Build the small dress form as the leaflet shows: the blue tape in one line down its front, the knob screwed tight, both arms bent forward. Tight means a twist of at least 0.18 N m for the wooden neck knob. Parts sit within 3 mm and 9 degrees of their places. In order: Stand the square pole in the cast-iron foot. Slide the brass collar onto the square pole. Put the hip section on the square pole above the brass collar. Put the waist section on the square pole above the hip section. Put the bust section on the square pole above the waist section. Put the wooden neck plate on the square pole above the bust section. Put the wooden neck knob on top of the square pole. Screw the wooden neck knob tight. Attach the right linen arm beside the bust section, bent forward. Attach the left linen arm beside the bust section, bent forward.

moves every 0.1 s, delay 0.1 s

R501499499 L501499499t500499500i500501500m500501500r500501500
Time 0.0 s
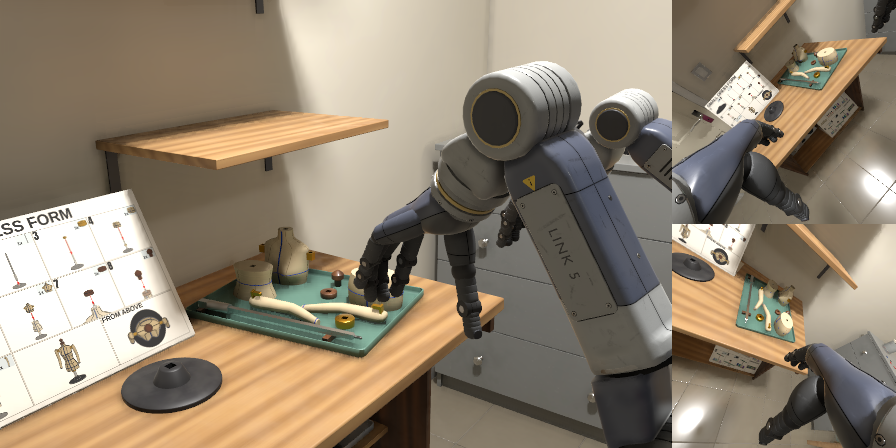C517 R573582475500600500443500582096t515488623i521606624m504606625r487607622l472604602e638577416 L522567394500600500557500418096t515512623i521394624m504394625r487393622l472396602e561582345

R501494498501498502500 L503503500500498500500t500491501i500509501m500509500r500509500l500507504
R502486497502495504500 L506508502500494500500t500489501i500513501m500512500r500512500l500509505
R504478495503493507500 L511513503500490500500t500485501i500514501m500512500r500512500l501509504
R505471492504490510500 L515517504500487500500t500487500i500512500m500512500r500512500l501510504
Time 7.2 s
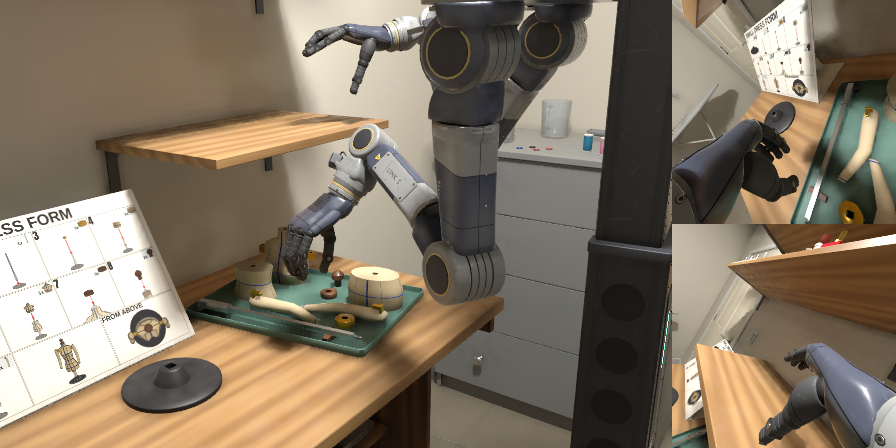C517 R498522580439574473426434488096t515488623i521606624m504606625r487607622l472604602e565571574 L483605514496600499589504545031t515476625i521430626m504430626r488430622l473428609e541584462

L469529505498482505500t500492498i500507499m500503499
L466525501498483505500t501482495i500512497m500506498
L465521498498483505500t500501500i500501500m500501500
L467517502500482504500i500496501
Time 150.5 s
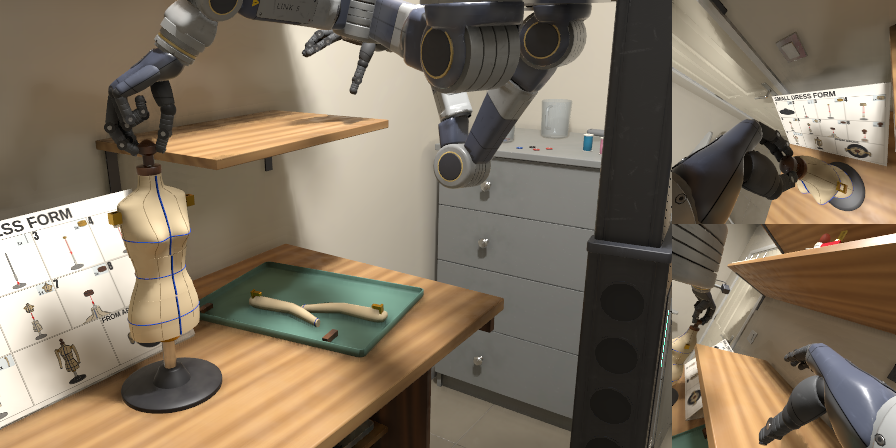C517 R498522580439574473426434488096t515488623i521606624m504606625r487607622l472604602e565571574 L431539478500600500600500493020t516472624i524437626m506437625r490457556l478458551e508492526

L501499499500553500500
L501499499500554500500e459486464
L501499498500544500500
L502499499501523500500
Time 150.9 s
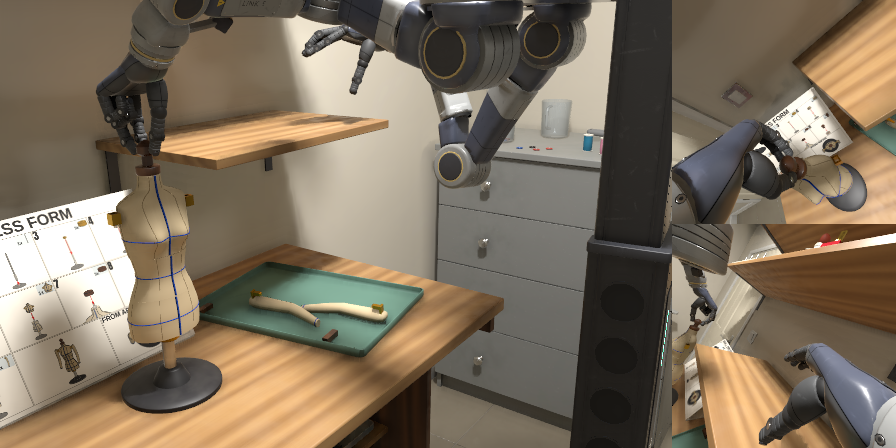C517 R498522580439574473426434488096t515488623i521606624m504606625r487607622l472604602e565571574 L430539478500600499566500425020t515472625i524437626m506437625r490457556l478458551e493485512

Lt500491498i499505499m500503499
Lt500499500i500501500m500501500
L502499500t500501500i500499500m500499500
Lt500503500i500498500m500497500
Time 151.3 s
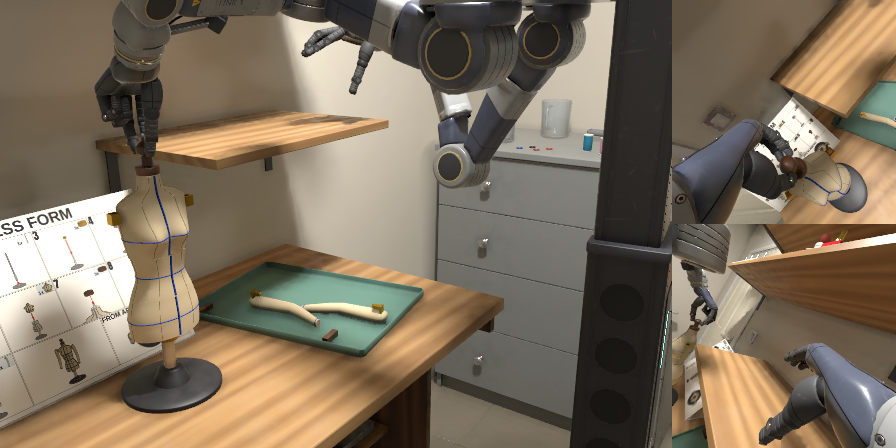C517 R498522580439574473426434488096t515488623i521606624m504606625r487607622l472604602e565571574 L431539478500600500557500418022t515473625i524437626m506436626r490457556l478458551e492485511

Lt500503500i500496500m500496500
Lt500506499i500491499m500493499r500501502l500501501
Lr500502504l500502503
Lm500495500r500503505l501502506
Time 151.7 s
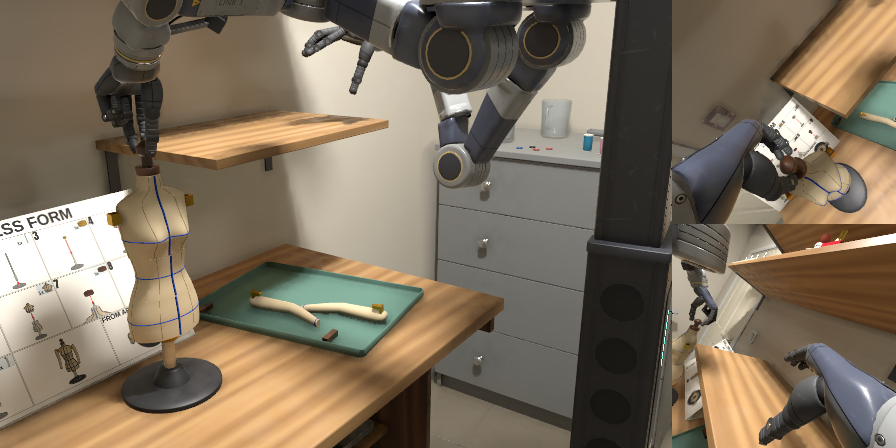C517 R498522580439574473426434488096t515488623i521606624m504606625r487607622l472604602e565571574 L430539478500600500557500418032t514478624i524430626m506430625r490458557l478458551e491485511

Lt501501500i499498500r500501506l501501503
hold
Lr500500504l500500502
Lr500500502
